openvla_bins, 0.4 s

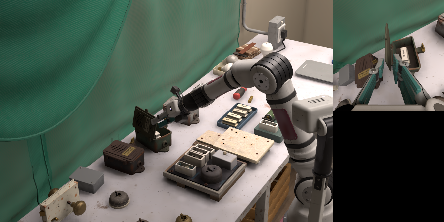R -31 37 2071, -64 37 67, 73 2 68, 22. Camera 1236, -3 -86 -51

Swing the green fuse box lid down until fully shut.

141 133 141 94 149 159 53
